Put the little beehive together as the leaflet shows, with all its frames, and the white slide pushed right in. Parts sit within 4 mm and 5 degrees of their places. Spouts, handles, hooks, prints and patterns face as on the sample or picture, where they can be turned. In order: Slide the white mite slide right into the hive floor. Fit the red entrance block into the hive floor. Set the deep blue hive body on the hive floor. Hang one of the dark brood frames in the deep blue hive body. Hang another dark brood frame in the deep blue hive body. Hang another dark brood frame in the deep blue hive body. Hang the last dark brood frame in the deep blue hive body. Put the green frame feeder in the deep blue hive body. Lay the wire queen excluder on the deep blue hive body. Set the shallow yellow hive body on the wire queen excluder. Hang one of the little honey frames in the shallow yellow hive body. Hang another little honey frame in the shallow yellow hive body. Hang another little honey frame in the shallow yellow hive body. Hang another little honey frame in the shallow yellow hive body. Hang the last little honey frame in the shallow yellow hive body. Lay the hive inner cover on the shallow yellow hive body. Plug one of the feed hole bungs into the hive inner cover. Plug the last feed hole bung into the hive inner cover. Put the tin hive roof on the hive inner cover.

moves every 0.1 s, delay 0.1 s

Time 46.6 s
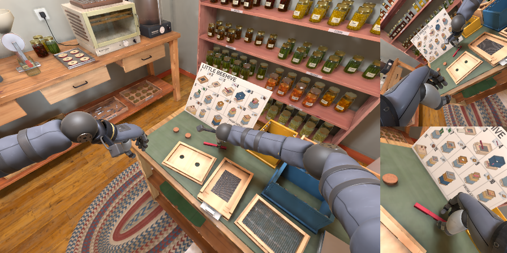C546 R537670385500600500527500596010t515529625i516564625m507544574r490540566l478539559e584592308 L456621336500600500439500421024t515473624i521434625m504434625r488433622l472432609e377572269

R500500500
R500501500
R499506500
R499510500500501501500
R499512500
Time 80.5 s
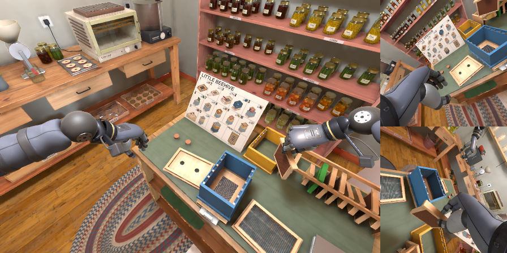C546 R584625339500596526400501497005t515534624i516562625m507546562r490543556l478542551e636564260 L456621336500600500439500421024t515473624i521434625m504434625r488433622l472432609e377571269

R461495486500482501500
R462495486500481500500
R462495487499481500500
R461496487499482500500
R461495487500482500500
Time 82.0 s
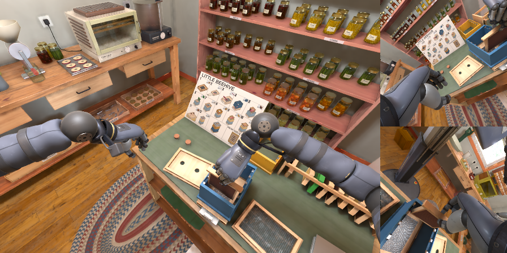C546 R530637320480597516439501421005t515534624i516562625m507546562r490543556l478542551e612597284 L456621336500600500439500421024t515473624i521434625m504434625r488433622l472432609e377571269

R500528500
R500523500
R500513500
hold
hold
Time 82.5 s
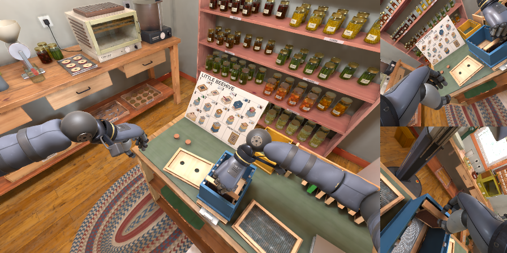C546 R530651319479596516439500421005t515534624i516562625m507546562r490543556l478542551e610601282 L456621336500600500439500421024t515473624i521434625m504434625r488433622l472432609e377571269

hold
hold
hold
R500499500
R500499500
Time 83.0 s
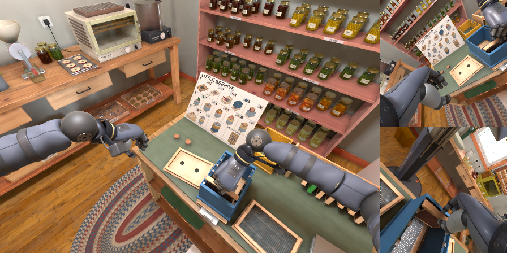C546 R530651319479596516439500421005t515534624i516562625m507546562r490543556l478542551e610601282 L456621336500600500439500421024t515473624i521434625m504434625r488433622l472432609e377571269

R500499500
hold
hold
R499503501499500501500
R499506501499500503500
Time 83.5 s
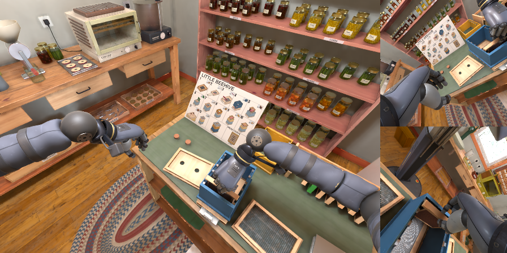C546 R530651319479596516439500421005t515534624i516562625m507546562r490543556l478542551e610601282 L456621336500600500439500421024t515473624i521434625m504434625r488433622l472432609e377571269

R501505500499500503500
R503503498
R502503498499500499500
R500504500497500498500
R499505502494500501500
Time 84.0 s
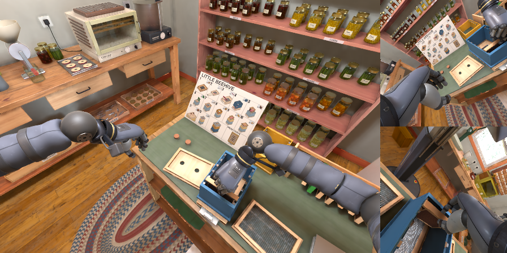C546 R530653319477596515439497421005t515534624i516562625m507546562r490543556l478542551e610602281 L456621336500600500439500421024t515473624i521434625m504434625r488433622l472432609e376571269

R500506503492500505500
R501504502494500505500
hold
hold
hold
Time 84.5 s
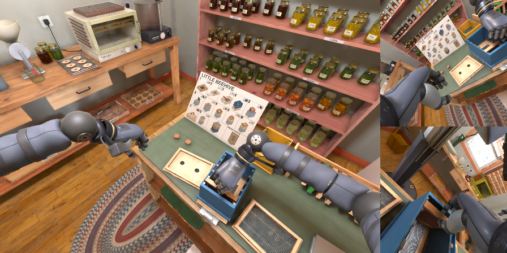C546 R530656320472596505440487421005t515534624i516562625m507546562r490543556l478542551e607604282 L456621336500600500439500421024t515473624i521434625m504434625r488433622l472432609e376571269

hold
hold
hold
R501501499
hold
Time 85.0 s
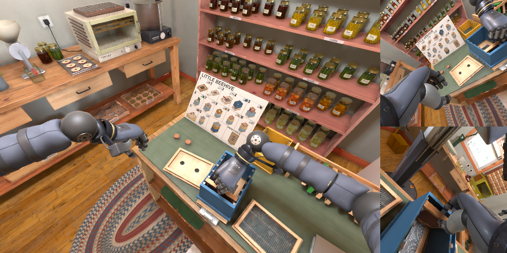C546 R530656320472596505440487421005t515534624i516562625m507546562r490543556l478542551e607604282 L456621336500600500439500421024t515473624i521434625m504434625r488433622l472432609e377571269

hold
hold
R500500501497499503500t501505499i501494499
R500499501494498505500t500499500i500499500
R500499501495498503500t500498500i500501500
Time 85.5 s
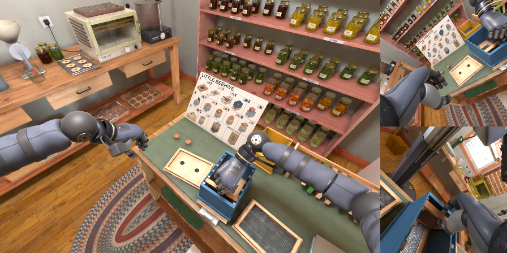C546 R530655320469595501441481421006t514533624i516563626m507546562r490543556l478542551e606604282 L456621337500600500439500421024t515473624i521434625m504434625r488433622l472432609e377571269

Rt500498500i500502500
hold
hold
R506490500503504497500
R514481501506508494500
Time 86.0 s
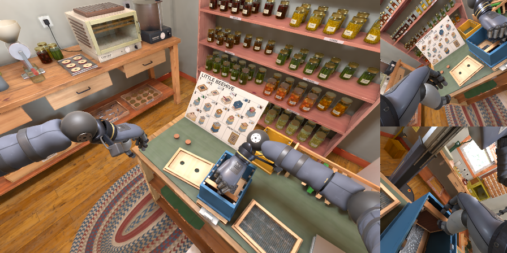C546 R530655320469595499442480421008t514531624i516564626m507546562r490543556l478542551e606604283 L456621336500600500439500421024t515473624i521434625m504434625r488433622l472432609e377571269

R528481502504513495500t500499500i499499500m500499504r500498503l501498502
R540484504501516497500m500500505r500497504l500499503
R546486505499518497500t501498500m500499505r500500505l501498505
R546488506499518497500t501499500m500497505r500499503l500499504
R545491507499518498500m500498505r500500502
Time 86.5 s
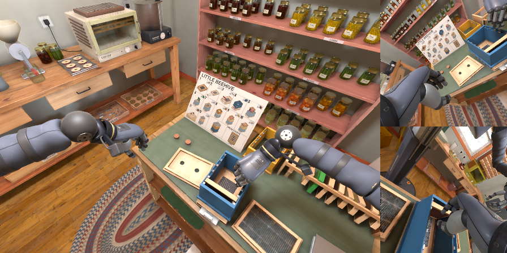C546 R552645323479597511419490443009t515530624i515564626m507544568r490541561l478540556e624590271 L456621337500600500439500421024t515473624i521434625m504434625r488433622l472432609e376571269

R545494507499518498500m500499504r500500502l500500502
R545496506498518497500r500500502
R545498506498518497500m500500502r500500502l501500502
R546501506498518498500m500501502r500500502
R546502507499518498500r500500502
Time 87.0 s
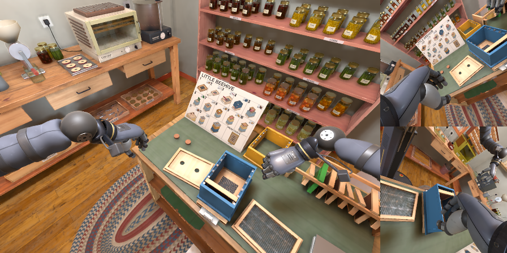C546 R577643327488598514404492474008t515530624i515564626m507543573r490541564l479540559e634575261 L456621337500600500439500421024t515473624i521434625m504434625r488433622l472432609e377571269

R545503507498518498500
R545503507498519498500
R545503506498519498500
R545503506498518498500l500499501
R545504507498518498500
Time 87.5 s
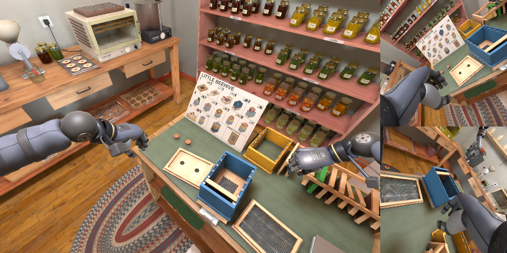C546 R603645331496599513401495510008t515530624i515564626m507543574r490541565l479539559e637563257 L456621337500600500439500421024t515473624i521434625m504434625r488433622l472432609e377571269

R546506507497518499500
R546509507497518499500
R545512507497518499500
R545515507497518499500
R545518507497518499500
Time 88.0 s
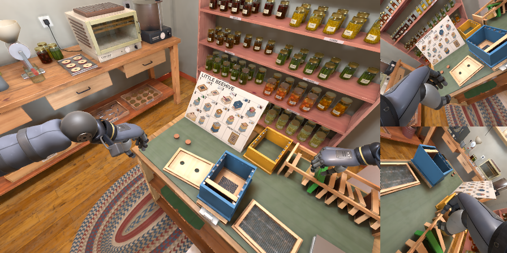C546 R626650335501600508408498540008t515530624i515564626m507543574r490541566l479539560e637564256 L456621336500600500439500421024t515473624i521434625m504434625r488433622l472432609e377571269

R546521507498518499500
R544521507498517499500
R535518506498514499500
R524513505498510499500
R512506502499505500500
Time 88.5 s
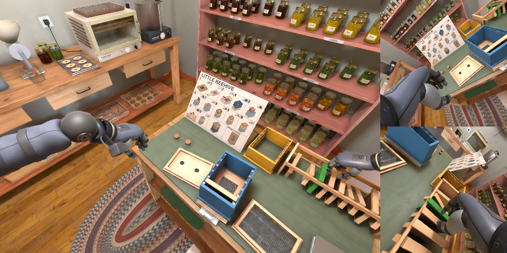C546 R648660338503600503425500566008t515530624i515564626m507543574r490541566l479539560e633577261 L456621336500600500439500421024t515473624i521434625m504434625r488433622l472432609e376571269

hold
R500499500500500499500i500501500
hold
R500500500
R500501500
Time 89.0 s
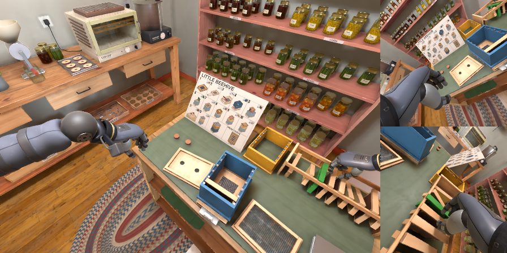C546 R650661338504600502427501568009t515530624i515564626m507543574r490541566l479539560e632579263 L456621337500600500439500421024t515473624i521434625m504434625r488433622l472432609e377571269

R500505500
R500509500
R500511500
R500510500
R500505500
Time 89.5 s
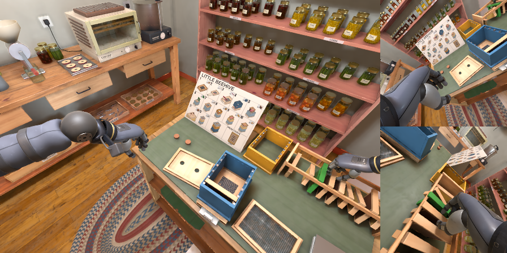C546 R650665338504600502427501568009t515530624i515564626m507543574r490541566l479539560e630582264 L456621336500600500439500421024t515473624i521434625m504434625r488433622l472432609e377571269

hold
R500500499501500500500
hold
R500500500
hold
